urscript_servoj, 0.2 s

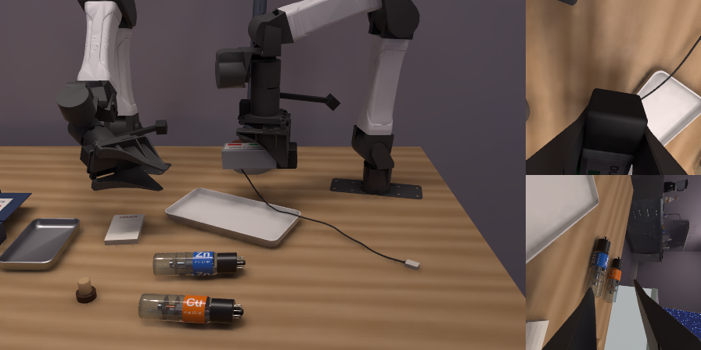R joints 13 -10 150 -22 46 64, 334 -86 917, 46 82 -35, 9 35 93, 44. L joints 63 -5 112 71 91 -20, 176 116 908, 4 -3 -100, 99 13 3, 49. Camera 1096 294 1299, -88 -22 -42, -23 97 -1
servoj([0.2299, -0.1791, 2.6261, -0.3770, 0.8104, 1.1177]) # right
rq_move(104) # right
servoj([1.0918, -0.0902, 1.9596, 1.2318, 1.5899, -0.3476]) # left
rq_move(89) # left

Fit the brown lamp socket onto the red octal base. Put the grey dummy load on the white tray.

servoj([1.0647, 0.0009, 1.8991, 1.2061, 1.5823, -0.5383]) # left
rq_move(124) # left
